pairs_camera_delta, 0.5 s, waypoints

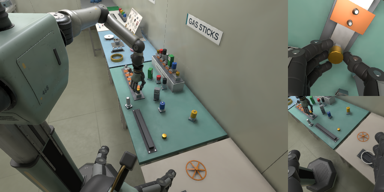R -21 150 338, 28 -8 96, 90 37 -23, 126, tips 0 -75 145, 23 74 147, 0 74 147, -23 74 147. L -39 -46 1145, -1 76 65, 78 -40 48, 22, tips 0 20 145, 23 -14 146, 0 -20 148, -23 -14 146. Base. Camera 798, 0 -75 -67

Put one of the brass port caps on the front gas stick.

R: position x=+0 y=-1 z=+0 | L: position x=-3 y=-1 z=+3 rotation rx=+0.8 ry=+49.2 rz=+42.6 grip=-15 thumb thumb_x=+0 thumb_y=-6 thumb_z=-2 index index_x=+0 index_y=+1 index_z=+0 middle middle_x=+0 middle_y=+9 middle_z=-3 ring ring_x=+0 ring_y=+1 ring_z=+0 | base forward=+0 left=+0 turn_left=+0.0
